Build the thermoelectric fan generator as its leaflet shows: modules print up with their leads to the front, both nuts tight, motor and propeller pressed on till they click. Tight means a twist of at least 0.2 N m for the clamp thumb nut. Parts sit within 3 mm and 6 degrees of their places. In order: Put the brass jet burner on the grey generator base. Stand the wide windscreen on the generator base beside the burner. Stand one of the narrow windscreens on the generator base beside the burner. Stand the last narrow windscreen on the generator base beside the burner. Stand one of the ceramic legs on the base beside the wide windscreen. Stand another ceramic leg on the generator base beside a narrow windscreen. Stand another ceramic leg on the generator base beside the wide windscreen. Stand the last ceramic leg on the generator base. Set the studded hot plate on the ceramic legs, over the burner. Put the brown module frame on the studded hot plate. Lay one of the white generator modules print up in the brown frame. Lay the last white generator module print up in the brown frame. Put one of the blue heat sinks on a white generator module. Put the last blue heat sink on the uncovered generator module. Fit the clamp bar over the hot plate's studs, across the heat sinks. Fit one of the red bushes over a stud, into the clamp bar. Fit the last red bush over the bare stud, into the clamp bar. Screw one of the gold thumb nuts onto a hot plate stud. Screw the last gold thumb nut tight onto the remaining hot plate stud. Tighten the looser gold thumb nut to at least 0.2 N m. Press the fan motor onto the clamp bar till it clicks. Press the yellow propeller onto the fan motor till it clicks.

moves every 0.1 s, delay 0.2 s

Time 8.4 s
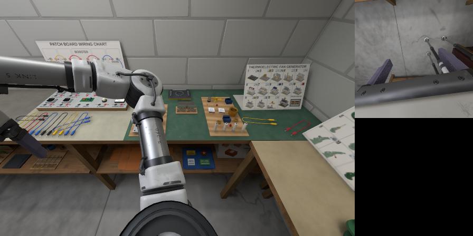C543 R402571292500600500599500515110e475548330

hold
B503501498
B512502493
B524504487
B537507480
B548509475
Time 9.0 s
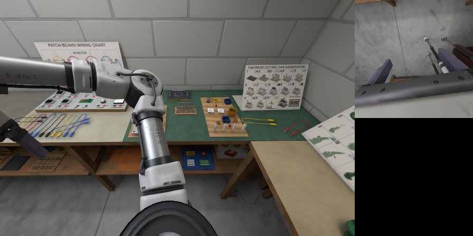C543 R403571298500600500599500513110e476548334

B557510470
B562510467
B566511464
B567511463
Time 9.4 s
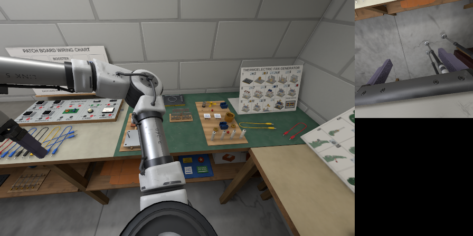C544 R402573301500600500599500511110e477550336

B566511464
B562510467
B555509470
B547508474
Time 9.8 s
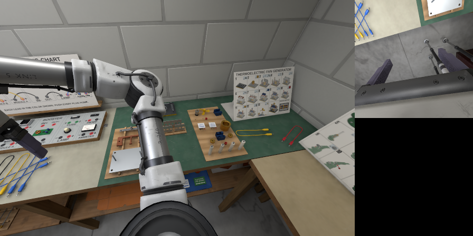C544 R403573300500600500599500513110e477550337

B536507480
B525505486
B512502493
hold
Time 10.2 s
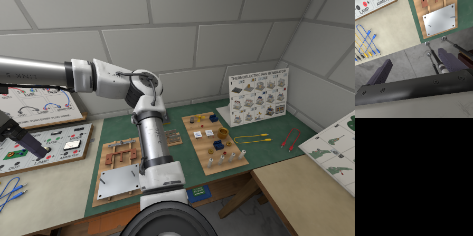C543 R404572295500600499599500513110e478549332

hold
hold
hold
hold
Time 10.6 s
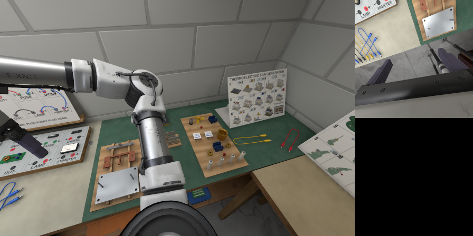C543 R404572292500600500599500514110e477549330

hold
R501496500500501500460e503493498
R502492502500502500500e507487497
R506488505500504500500e514482496
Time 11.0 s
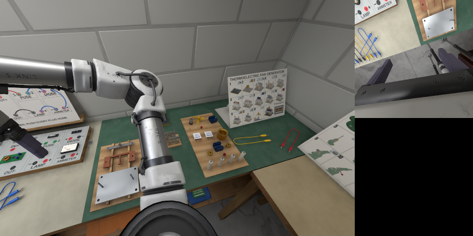C543 R404571292500600500599500513110e478548330

R512489509500505500500e518486498
R520493515500507500500
R527497521500507500500
R535504527500508500500e545500504
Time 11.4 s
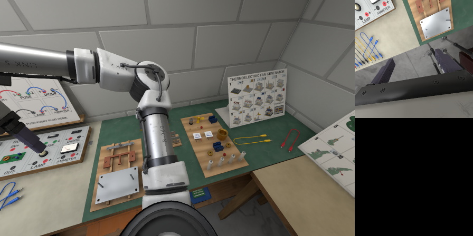C543 R409568296500600500600500507082e485543329

R541509530500508500500e556498501
R544513531500508500500e557504500
R545515530500508500500e557505496
R545518530500508499500e558503491
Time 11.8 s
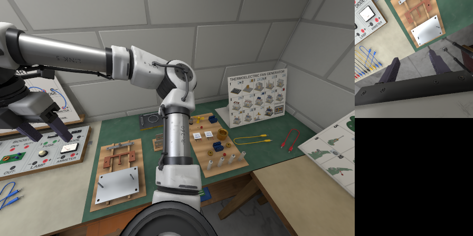C543 R425570307499600500600501495070e506544330

R545518530500508499500e554508490
R545517529500508500500e553508486
R546517528500508500500e553505480
R547517527500508499500e548508480
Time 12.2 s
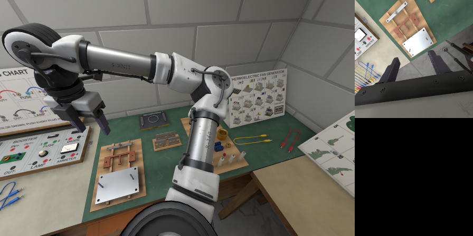C543 R446579321499600500598501482070e529547326

R547518527500508499500e545507477
R546518527500508500500e545503472
R547518526500508500500e542507472
R548517524500508500500e537512474
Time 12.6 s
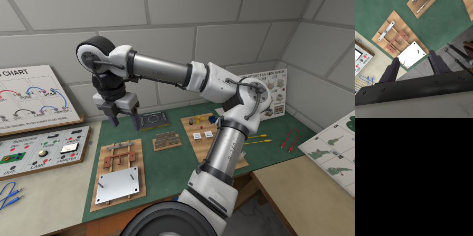C543 R463585331499600500596500473070e549549316

R548517524500508500500e534503469
R548517524500508499500e531500468
R549517523500508499500
R549518522500508500500
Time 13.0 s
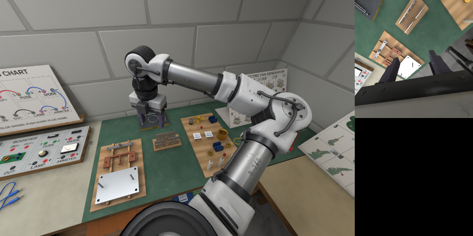C543 R482591339499600500593500463070e563551304

R549518522501508500500
R550517520501508499500e520510475
R550517520500508499500e516497473
R550517519500508499500e513495475
